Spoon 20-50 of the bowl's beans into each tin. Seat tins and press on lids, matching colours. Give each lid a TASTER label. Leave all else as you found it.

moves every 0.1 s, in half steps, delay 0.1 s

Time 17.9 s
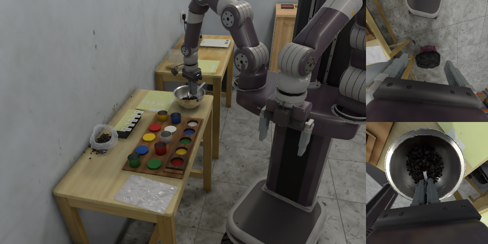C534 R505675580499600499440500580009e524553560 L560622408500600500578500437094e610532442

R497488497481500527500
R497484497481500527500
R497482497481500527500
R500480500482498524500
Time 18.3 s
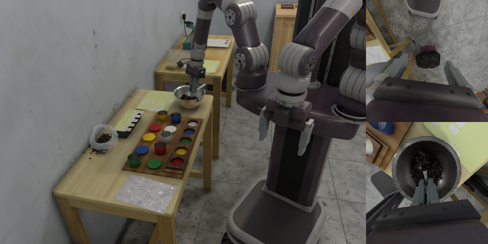C534 R505672580480597485440500580009e532553564 L560622408500600500578500437094e610532442

R503480503484498522500
R508476506484500522500
R512472507482500524500
R510476505481500527500
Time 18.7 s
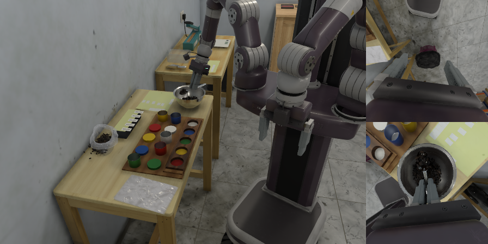C534 R506666581462588471439500580009e540554568 L560622408500600500578500437094e610532442

R504482501479496527500
R486490488487484519500
R467496473496470507500
R453500462502464499500
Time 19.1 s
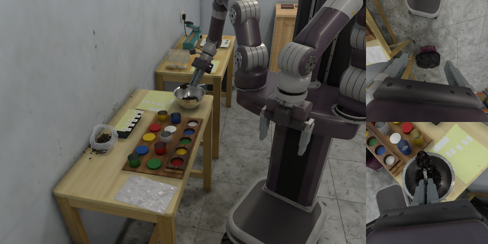C534 R503665579457581459430499572009e540557571 L560622408500600500578500437094e610532442

R450502459505464496500
R450502459507462496500
R449502457507460496500
R447502456507462496500
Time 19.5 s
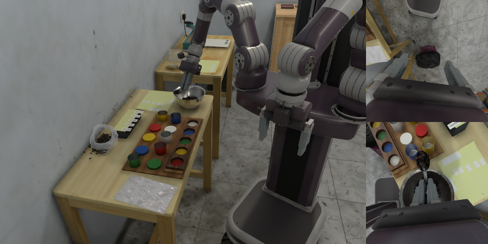C534 R490666569475584453411499545009e528558567 L560622408500600500578500437094e610532442

R446500454508464498500
R448500453508464498500
R451500456508466498500
R468500472504478499500
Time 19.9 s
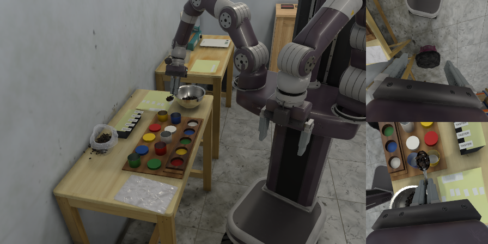C534 R480666560489587453403500523009e517560560 L560622408500600500578500437094e610532442

hold
hold
hold
R502498499
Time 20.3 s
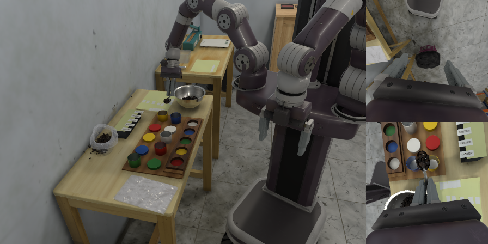C534 R478667559490587453402500520009e515560559 L560622408500600500578500437094e610532442

hold
hold
hold
R489506505513498496500
R478512509529498493500
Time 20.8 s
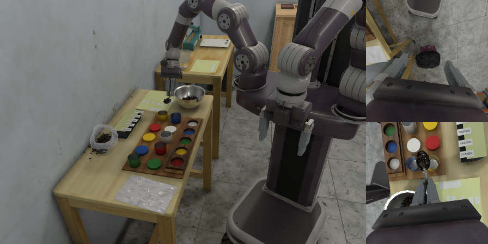C534 R478667559491588454402500520009e514560558 L560622408500600500578500437094e610532442

R473514508536498493500
R477514507536498493500
R486510502538496495500
R495506497538496495500
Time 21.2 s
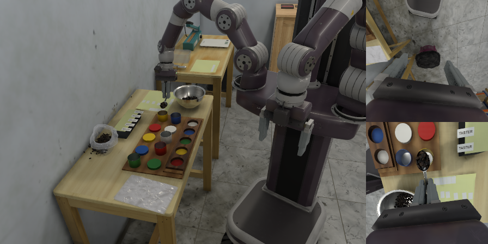C534 R472671561497598481401500517009e510558550 L559622408500600500578500437094e610532442

R498502492536494495500
R496498493534490496500
R494492494532488496500
R494488494534486496500
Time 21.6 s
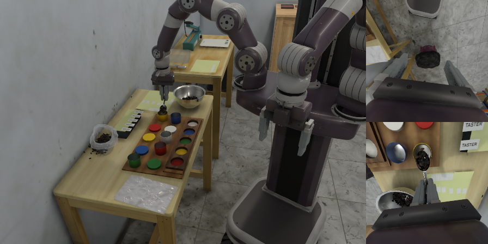C534 R471671559501600507401500510009e507556540 L559622408500600500578500437094e610532442

R493486492535486498500
R495486491535488498500
R495484491535488500500
R495482489534488500500
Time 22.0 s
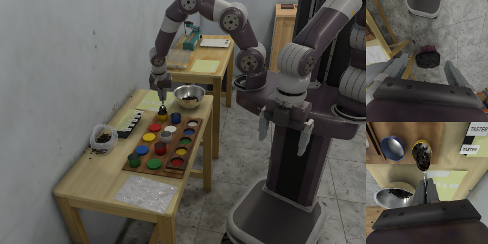C534 R469669557501596530400500501009e507555530 L559622408500600500578500437094e610532442

R496482487534488502500
R498484486534486502500
R497484484534486502500
R497484484533488505500
